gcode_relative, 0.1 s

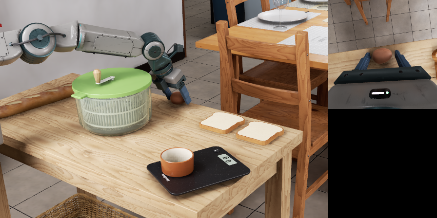R 338 777 23, 7 45 -89, 100 -7 4, 72. Camera 1407 -513 689, -61 69 -39, 76 64 -6

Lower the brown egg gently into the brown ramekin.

G91 G1 X0.4 Y0.6 Z0.1 A0.0 B0.0 C0.0 S69.2
